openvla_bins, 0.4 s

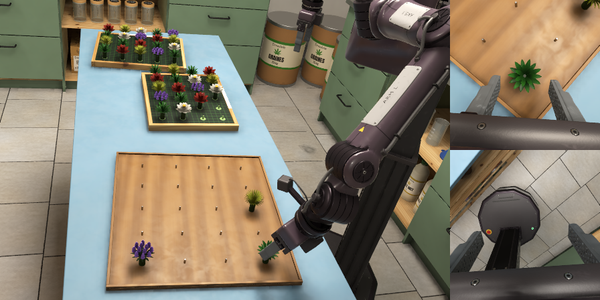R 269 -372 1593, -14 81 57, 42 -48 77, 110. L 110 204 975, -42 53 74, 70 -33 63, 62. Base. Camera 780, 14 -81 -57

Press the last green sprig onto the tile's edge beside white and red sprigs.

128 128 128 128 128 128 255 117 140 147 128 128 128 144 128 128 128
